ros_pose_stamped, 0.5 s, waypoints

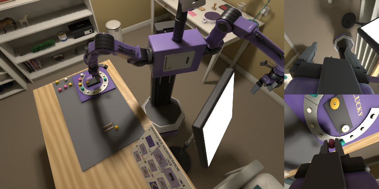R -24 -564 108, 1 0 -100, -100 4 -1, 24. L 438 391 306, 0 0 -100, 0 -100 0, 94. Base. Camera 834 -356 1060, -56 8 -83, 19 98 -3
right_pose: {position: {x: -0.0235, y: -0.5641, z: 0.1082}, orientation: {x: -0.693, y: 0.721, z: -0.003, w: 0.005}}
right_gripper: {position: 0.0238}
left_pose: {position: {x: 0.4380, y: 0.3906, z: 0.3064}, orientation: {x: 1.000, y: 0.000, z: 0.000, w: 0.001}}
left_gripper: {position: 0.0940}
base: {forward: 0.0000, left: 0.0000, turn_left: 0.000}

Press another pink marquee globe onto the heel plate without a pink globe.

right_pose: {position: {x: -0.1451, y: -0.5637, z: 0.0878}, orientation: {x: -0.694, y: 0.720, z: -0.001, w: 0.001}}
right_gripper: {position: 0.0012}
left_pose: {position: {x: 0.4385, y: 0.3904, z: 0.3064}, orientation: {x: 1.000, y: 0.000, z: 0.000, w: 0.000}}
base: {forward: 0.0000, left: 0.0001, turn_left: 0.000}
